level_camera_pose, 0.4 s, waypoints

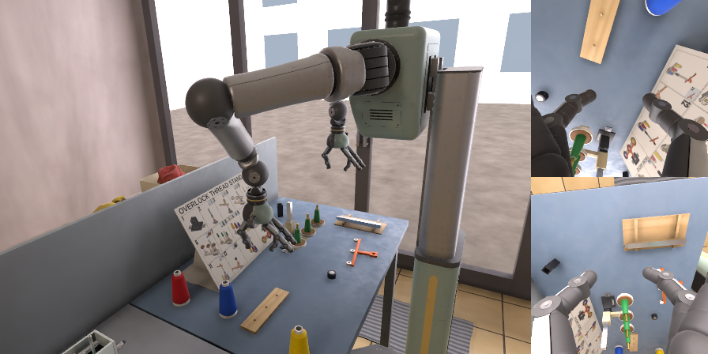R 283 453 1400, 0 100 0, 85 0 -53, 56, tips 0 -38 145, 23 102 129, 0 36 146, -23 103 129. L -44 546 934, 0 100 0, -96 0 28, 57, tips 0 38 145, 23 -102 129, 0 -37 147, -23 -102 129. Base. Camera 701, -2 33 94, 100 5 0
R571613600500600500585500447056t500500500i500500500m500500500r500500500 L489636483500600500404500528057t500500500i500500500m500500500r500500500 B500500500

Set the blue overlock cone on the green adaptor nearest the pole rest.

R571613600500600500585500447057m500501500 L464644456500600500404500528058
